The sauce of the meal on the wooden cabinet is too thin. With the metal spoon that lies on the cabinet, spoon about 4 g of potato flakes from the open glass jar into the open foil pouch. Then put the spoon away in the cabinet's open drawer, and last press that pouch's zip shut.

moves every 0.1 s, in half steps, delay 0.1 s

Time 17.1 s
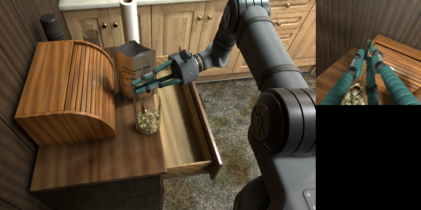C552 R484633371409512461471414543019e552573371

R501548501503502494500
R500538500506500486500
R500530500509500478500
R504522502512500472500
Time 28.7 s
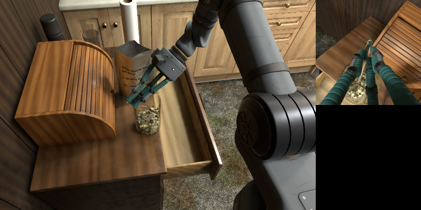C552 R479643366434565462426434515019e531543361

R467494485518506467500
R468500486518506467500
R469504488518504467500
R471508489517504465500
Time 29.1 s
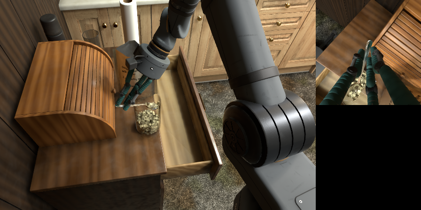C552 R472642363449582473414450511019e521533351

R469510491517506465500
R471514492518506467500
R472514493517506465500
R475508496515506467500
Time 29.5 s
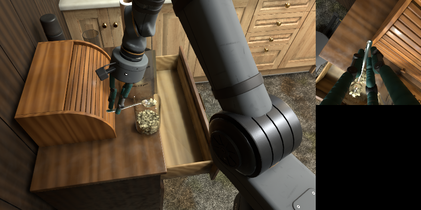C552 R465644361474596487404475509019e502528337

R480502499515506469500
R487496501513506476500
R494492500508504485500
R500494500503502492500
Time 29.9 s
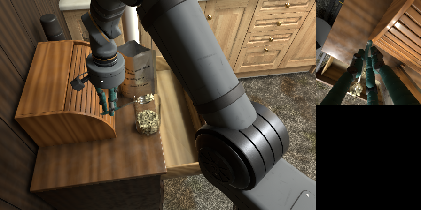C552 R461644360492600497401493512019e493529331

hold
hold
hold
hold
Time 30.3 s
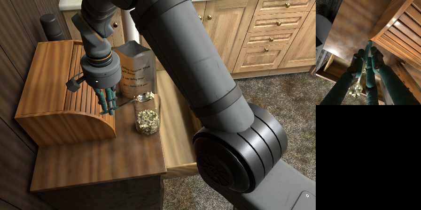C552 R461643361496600498401496512019e492529330

hold
R500496503498502504500
R498490507495504510500
R500478511492508518500
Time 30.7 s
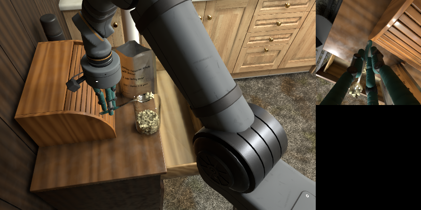C552 R461643361493600498401494514019e493528331

R498470516489512527500
R499466520489514532500
R504466521489514535500
R506468521489514535500
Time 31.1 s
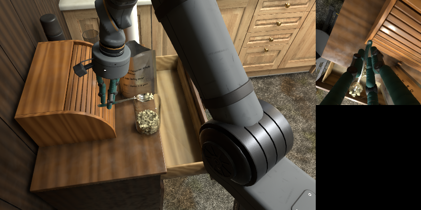C552 R460638364476597493405479522019e502525334

R508468520489514535500
R512470519490514536500
R515474519493514537500
R518476519493514537500
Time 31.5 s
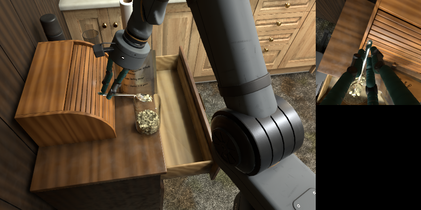C552 R462631368451587490416457534019e515523340

R521480516493514537500
R522486515495512535500
R525490515497512535500
R528494512497514535500
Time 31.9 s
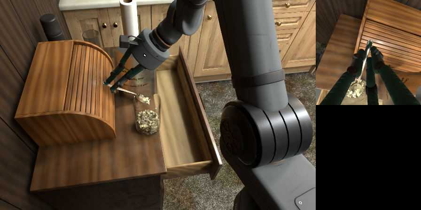C552 R467627372428569493435438544019e527525347

R529498511497514535500
R531504509500512535500
R532512508502512537500
R534522507502512537500
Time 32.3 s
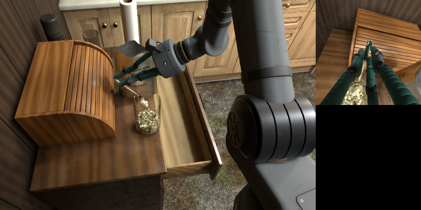C552 R473626374412547501459424550019e539535357

R534534504502512534500
R534548501503512533500
R530558500503510527500
R521558499501506518500
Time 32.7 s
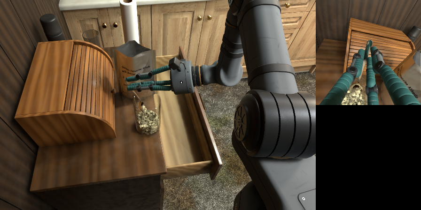C552 R481635375402519511489415552019e554566369

R511550498501502507500
R506540497500500494500
R503532500498500480500
R503524500497500470500
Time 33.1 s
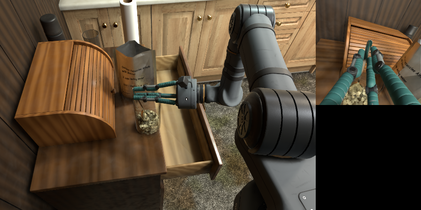C552 R484645375402516513493415551019e556574370

R504520499495500466500
R506514497495500469500
R504506499497498473500
R496494501498498480500
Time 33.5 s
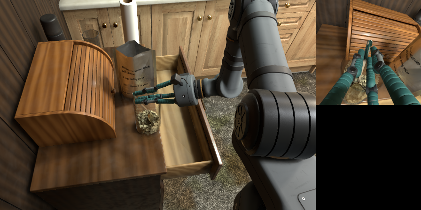C552 R485649375408536512476419554019e553563369

R489482502498500483500
R477476502498500480500
R469474502495500474500
R463478504495500469500
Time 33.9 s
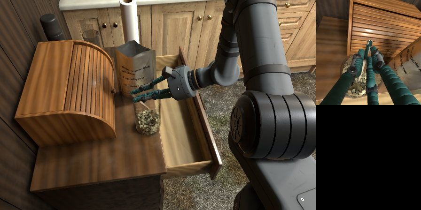C552 R482646376414550511464425555019e545550365

R460484504496500463500
R462490503496500460500
R465492503496500460500
R466498505496500463500
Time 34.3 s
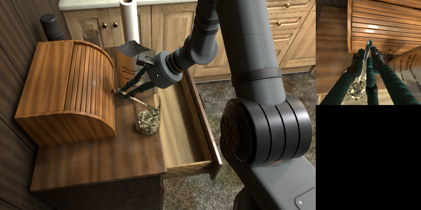C552 R474642376430571508445440558019e528533354

R467502503496500463500
R472504505497502465500
R473506506497502467500
R473508506497502470500
